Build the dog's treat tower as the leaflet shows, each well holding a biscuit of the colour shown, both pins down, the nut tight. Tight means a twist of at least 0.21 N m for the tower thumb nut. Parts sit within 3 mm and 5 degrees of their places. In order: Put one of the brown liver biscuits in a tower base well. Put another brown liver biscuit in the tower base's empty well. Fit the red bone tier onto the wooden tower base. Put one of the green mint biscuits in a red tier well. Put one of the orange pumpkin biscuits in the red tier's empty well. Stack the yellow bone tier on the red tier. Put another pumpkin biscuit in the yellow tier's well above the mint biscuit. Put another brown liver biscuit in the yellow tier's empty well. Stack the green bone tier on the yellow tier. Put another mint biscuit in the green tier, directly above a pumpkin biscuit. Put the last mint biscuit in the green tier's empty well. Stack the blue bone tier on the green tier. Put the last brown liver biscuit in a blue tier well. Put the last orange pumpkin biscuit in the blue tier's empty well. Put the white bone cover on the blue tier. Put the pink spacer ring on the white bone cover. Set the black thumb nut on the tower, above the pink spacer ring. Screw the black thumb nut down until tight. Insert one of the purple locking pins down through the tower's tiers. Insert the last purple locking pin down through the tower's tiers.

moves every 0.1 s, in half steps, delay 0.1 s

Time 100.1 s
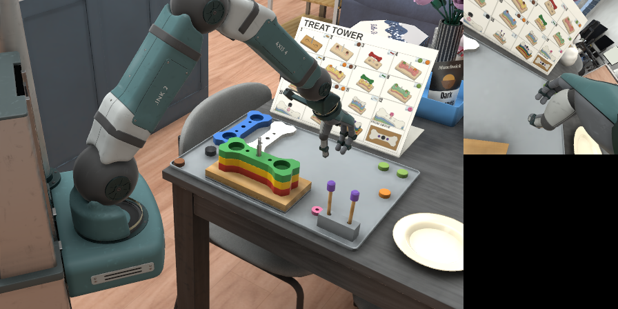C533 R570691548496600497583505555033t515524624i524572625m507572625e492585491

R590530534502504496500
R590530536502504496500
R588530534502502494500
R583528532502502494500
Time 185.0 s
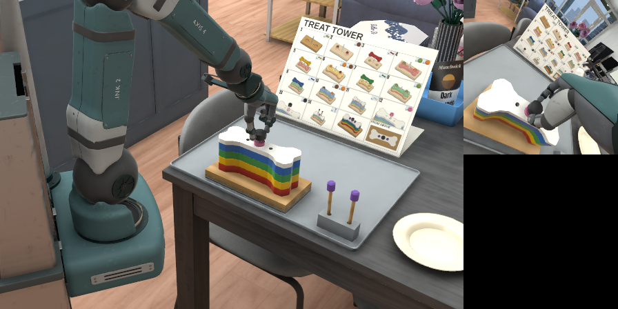C533 R522675542500600500570500571023t516521624i516572626m507545563e456568470

Rm500499507
Rm500500505
hold
Rm500501502
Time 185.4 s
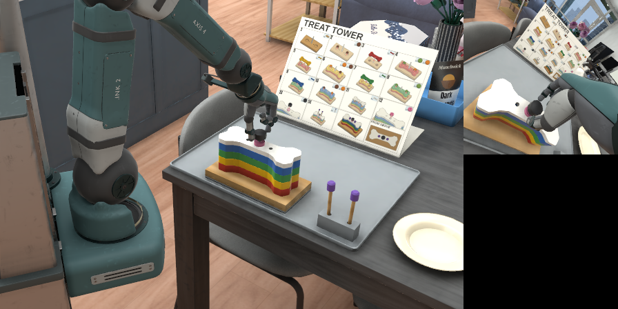C533 R522675542500600500570500571026t515519624i516575626m507543572e456568470

hold
hold
R508500508
R513498517
R507498524500496500500
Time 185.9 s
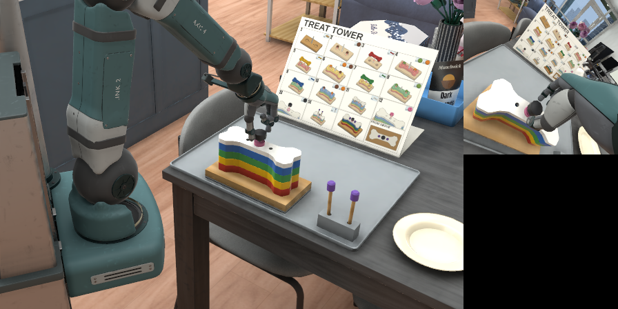C533 R523675543500600500570500571027t516518624i516575626m507544574e457568471

R497498528500494500500
R497500530500494500500t501505500
R506500532t501508500
R519500527t501510500
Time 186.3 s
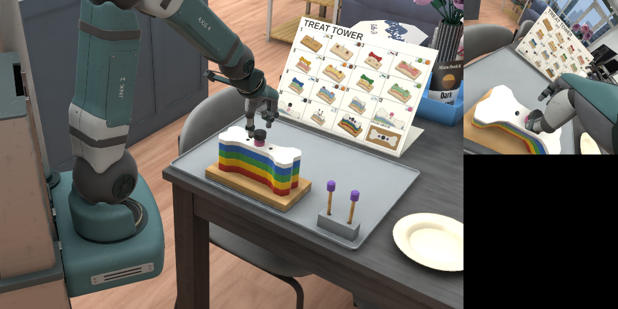C533 R523675548499600499568501573034t515511625i516575626m507544574e459568473

R527500519t499512499
R532500506502504498500t495513499
R534500494502506498500t492511498
R527500479500506500500t490505499
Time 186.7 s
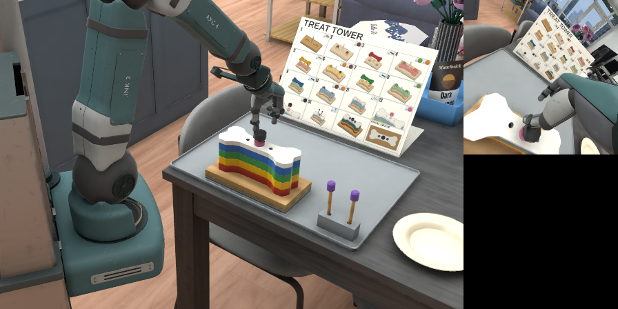C533 R527675552500600500569500572025t524520624i516575626m507544574e462569477

R515500471500506500500t492500499
R504500468500506500500t495497500
R493500470t497495501
R483500477t499493501
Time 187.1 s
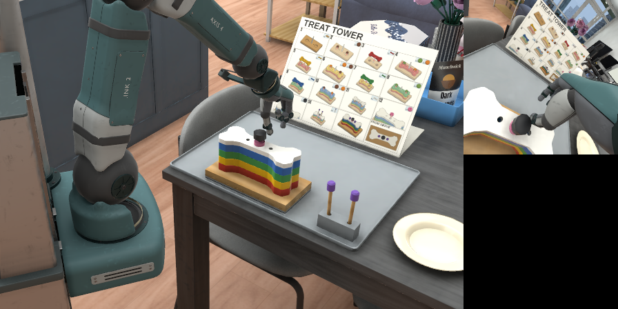C533 R531675547500600500573500569018t512527623i516575626m507544574e462569475

R475500485500498500500t501492501
R470500497500496500500t503492501
R470500507500494500500t506492502
R475500519500492500500t509495501
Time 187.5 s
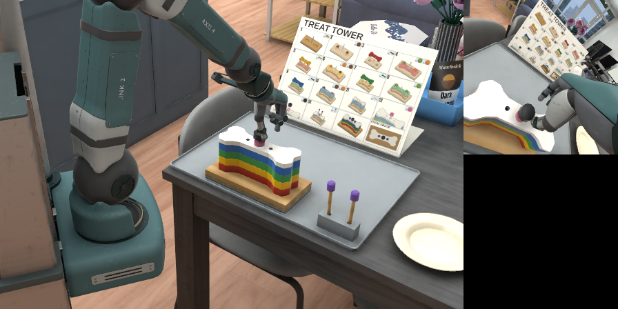C533 R527675543500600500572500570025t507520623i516575626m507544574e459568472

R483502527500492500500t510499501
R494502532500494500500t508502500
R506500532t505505500
R517498527t502507500
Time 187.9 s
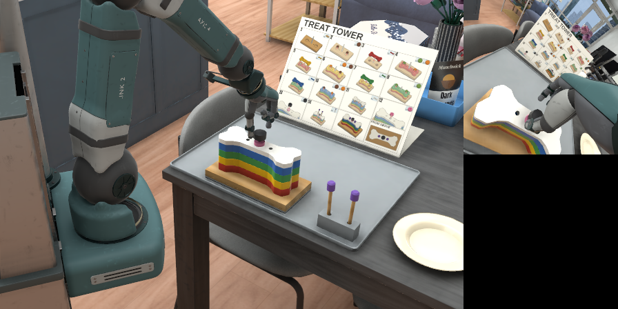C533 R523675548500600500568500573033t517512625i516575626m507544574e459568473

R525500517500502500500t499509500
R532500506500504500500t497510499
R534500494500506500500t495509499
R527500479500508500500t490506499
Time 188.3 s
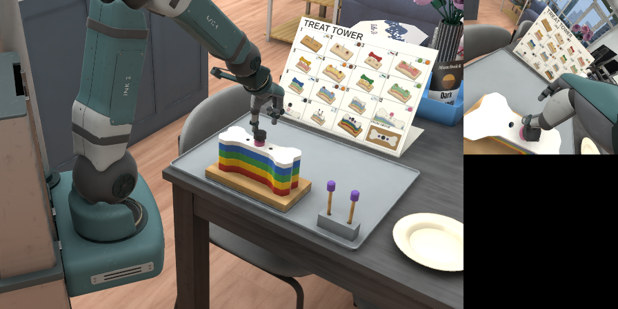C533 R526675552500600500568500573030t524515625i516575626m507544574e462569477

R517500471500506500500t491500500
R502502468500504498500t490496500
R492502468500504500500t492493501
R479502473500500500500t494490501
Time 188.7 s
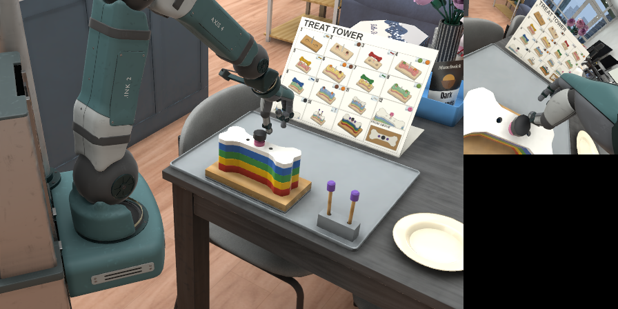C533 R531675547500600500572500569017t516528623i516575626m507544574e462569476

R473502483t499489502
R470500497500496500500t502491501
R470500509500494500500t504492501
R477500519500492500500t506496501
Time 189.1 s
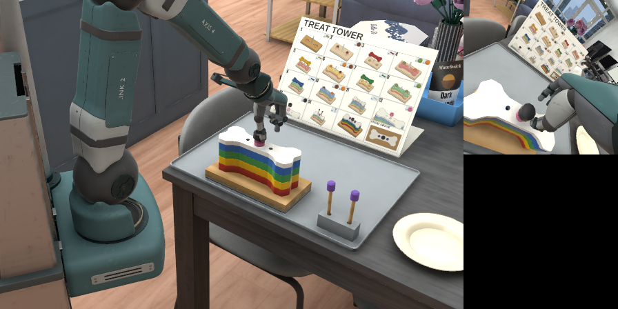C533 R526676543500600500572500570027t508518624i516575626m507544574e459568472

R485500525498492500500t507499500
R495500530500494502500t506502500
R505500530t505506500
R517500527t503508500
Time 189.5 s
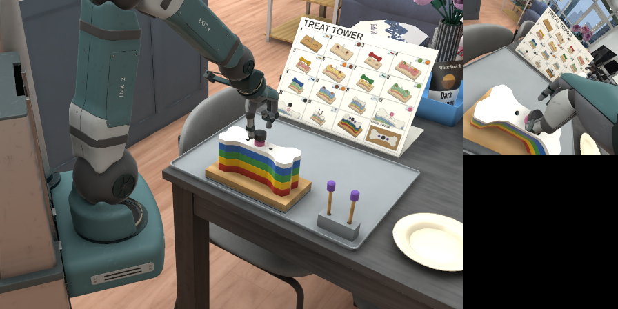C533 R523675548500600500568500573035t514510625i516575626m507544574e459568473

R527500519t501511500
R534500506500504498500t498512499
R534500494500506500500t495512499
R527500479500508500500t493508499
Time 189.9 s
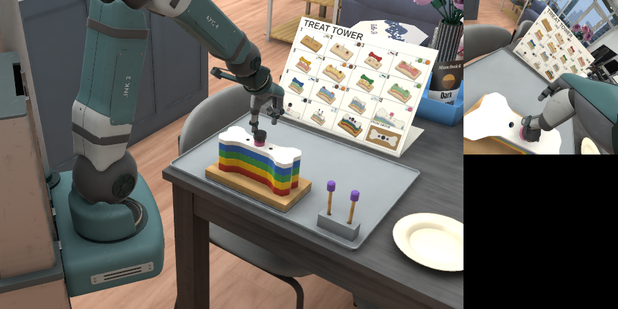C533 R527675552500600500569500573029t526516625i516575626m507544574e462569477

R517500471500506500500t491502500
R502502466500504498500t490498500
R492504468500504498500t490495501
R481502473500500500500t491490501
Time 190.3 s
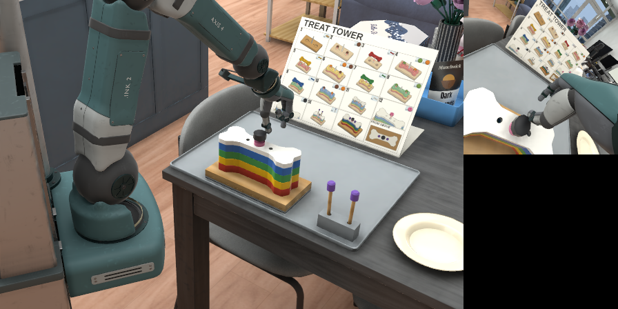C533 R531675547500600500572500569015t518530622i516575626m507544574e462569476

R473502483t496489501
R470500497500496500500t500490501
R470502503500494500500t503491501
R474502499t506494501
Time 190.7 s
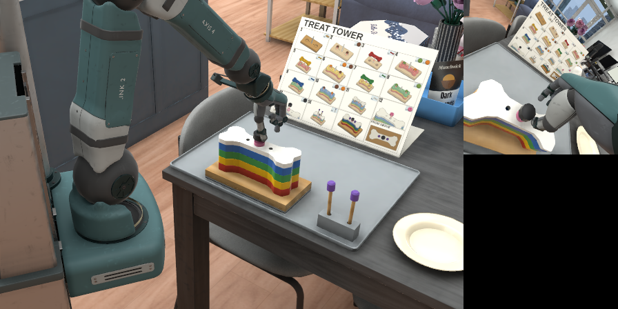C533 R527676543500600500572500570025t507520623i516575626m507544574e459568472

R478504491t507498501
R486502491t505502501
Rt503504500
R500500500498500500500
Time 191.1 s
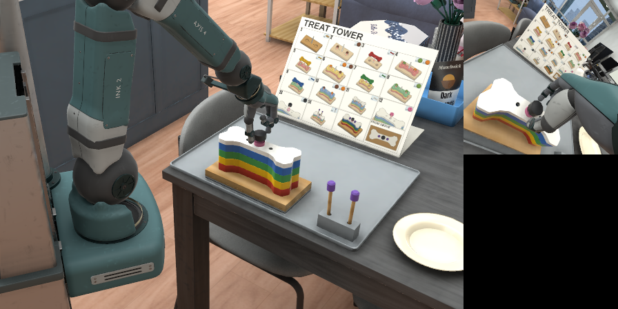C533 R522676542500600501570499571030t514515625i516575626m507544574e456568470

hold
hold
R500500500500500500500
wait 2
R508498508
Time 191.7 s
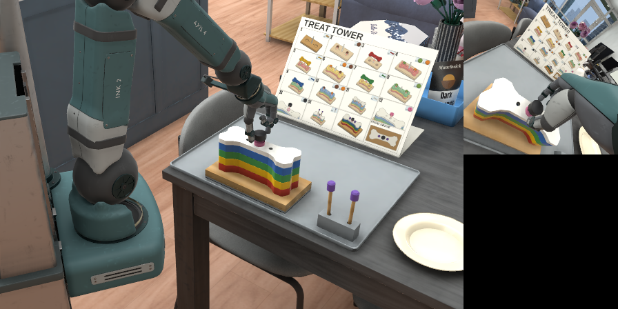C533 R522676542500600500570500571027t515518624i516575626m507544574e456568470

R515496517
R507496522500498500500
R495498526500494500500
R497500530500494500500t501505500
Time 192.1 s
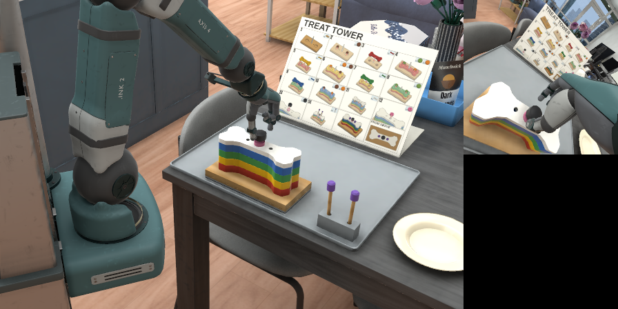C533 R523676546500600500569500572032t514513625i516575626m507544574e458568472

R506500532500496500500t502507500
R519500527t501510500
R527500519500502500500t499513499
R534500506502504500500t496514499
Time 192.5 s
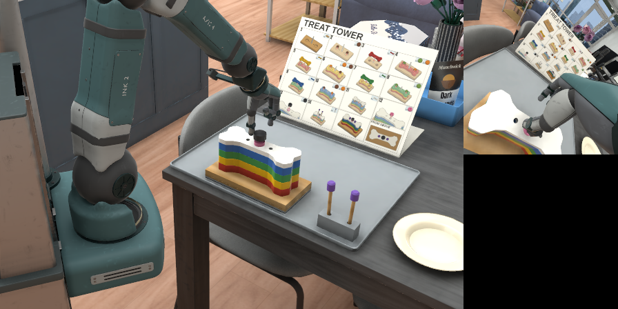C533 R525676551499600499568501574033t521512625i516575626m507544574e461569476

R534500494502506498500t492512498
R525500479500506498500
R515500471500506500500t492500499
R503500470500506500500t494497500
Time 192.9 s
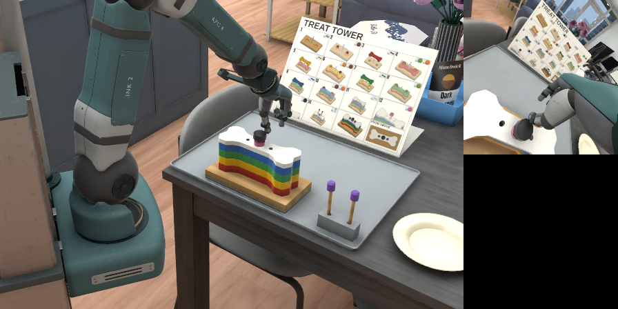C533 R531676549500600500571500570018t516527623i516575626m507544574e463570477

R493502470t496495501
R481500475t499493501
R475500485500498500500t502492501
R472500497500496500500t504492501
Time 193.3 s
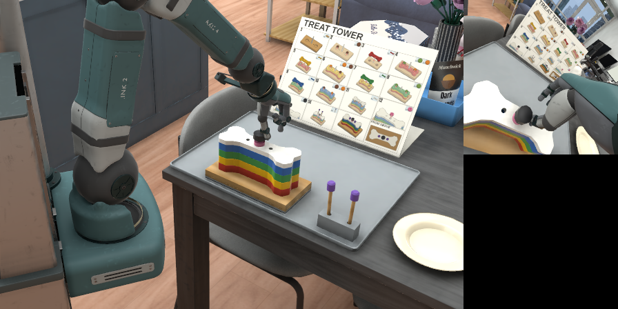C533 R529676544500600500573500569021t509524623i516575626m507544574e461569474

R470502509500494500500t506492502
R475500519500492500500t508495502
R485500527500492500500t509499501
R496500532500494500500t507503500
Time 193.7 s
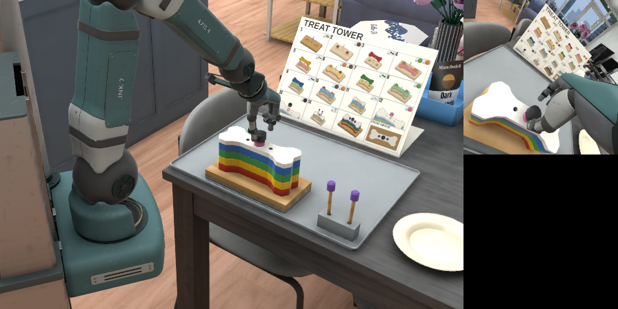C533 R523676546500600500569500572033t513512625i516575626m507544574e458568472

R505500530t505506500
R517500527t502508499
R525500519500502500500t500510499
R532500506500504500500t497511499
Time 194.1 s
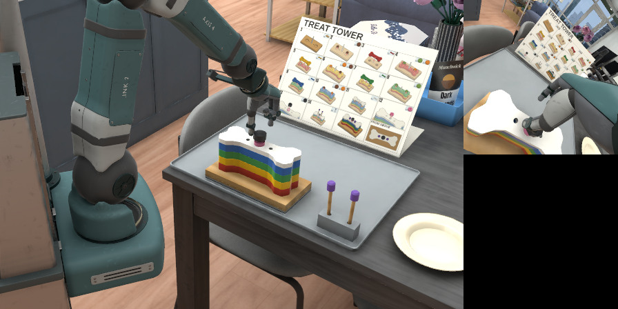C533 R525676551500600500568500574033t522512625i516575626m507544574e461569476

R532500494500506500500t495509499
R527500479500508500500
R519500471500506500500t491500500
R504500468500504500500t489496501
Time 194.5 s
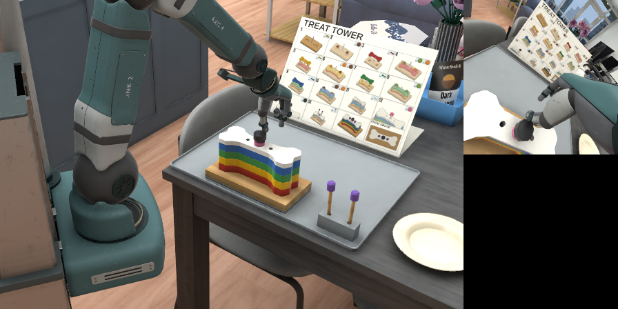C533 R530676550499600500571500570019t523526623i516575626m507544574e463570477

R492502468500504500500t490493501
R479502473500500500500t492489501
R473502483t497488501
R470500495500496500500t500490501
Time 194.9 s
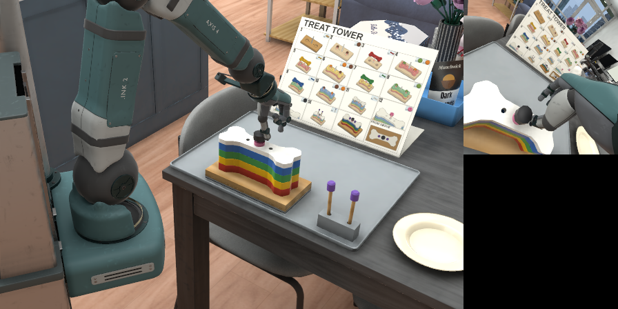C533 R529676544500600500573500569020t510525623i516575626m507544574e461569474

R470500505500494500500t503493501
R475500519500492500500t505496501
R483502529500492500500t505499501
R492500534500492500500t505503500
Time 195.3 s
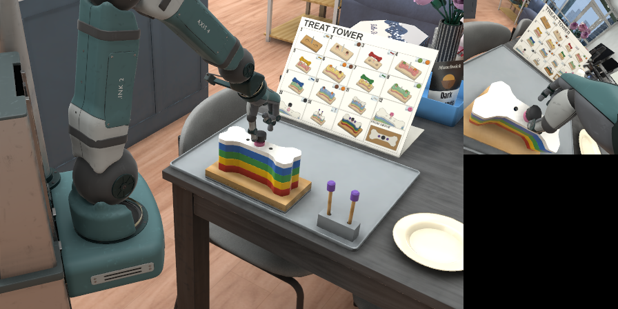C533 R523676546500600500569500572032t511513624i516575626m507544574e458568472

R504500534t504506500
R519500529t503508500
R529500519500502500500t501510499
R536500506500506500500t498512499
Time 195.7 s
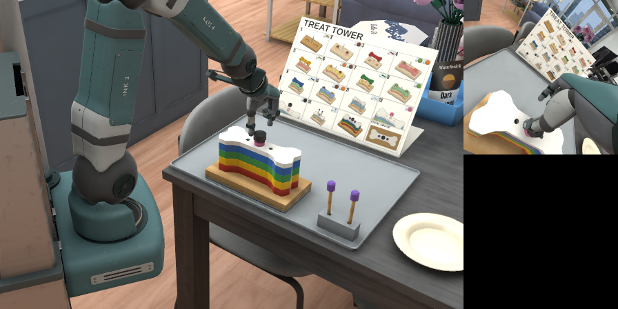C533 R525676552500600500567500574034t520511625i516575626m507544574e461569476

R536500492500508500500t494511499
R529500477500508500500t492507499
R520500469500508500500t490501500
R504500464t493497500
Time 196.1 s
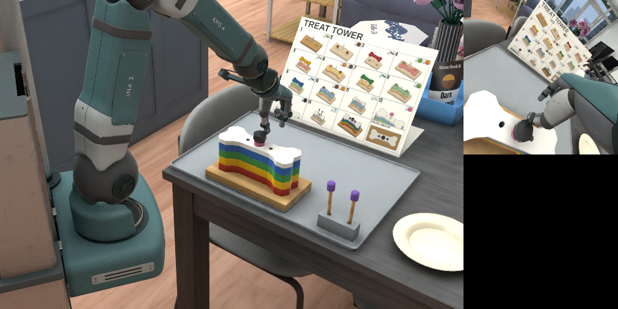C533 R531676549499600500572500570019t518526623i516575626m507544574e464570477

R492502466500504498500t495495500
R481500473500500500500t498494500
R473500483t500493501
R468500496500494500500t502494501
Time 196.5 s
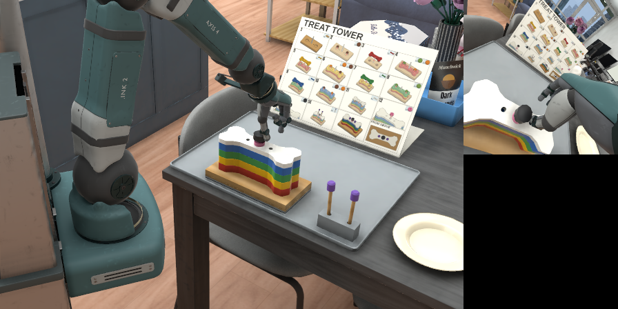C533 R529676543500600500573500568023t510522623i516575626m507544574e461569474

R468502506500492500500t504495501
R474502503t505497501
R480502493
R488502491t502501500
